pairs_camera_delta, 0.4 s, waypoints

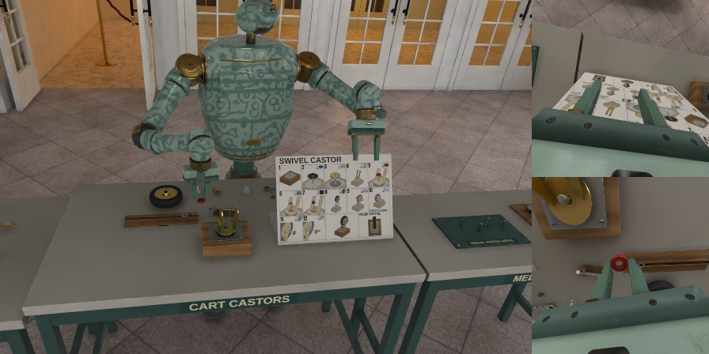R -221 68 1380, -8 85 52, -93 12 -34, 26. L 330 -66 1340, 0 100 1, -99 0 -12, 60. Base. Camera 902, 6 -86 -50

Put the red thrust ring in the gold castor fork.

R: position x=+75 y=+17 z=-41 rotation rx=-0.1 ry=+0.2 rz=-0.2 grip=-26 | L: position x=+0 y=+0 z=+0 rotation rx=+0.0 ry=+0.0 rz=+0.1 | base forward=+0 left=+0 turn_left=+0.0
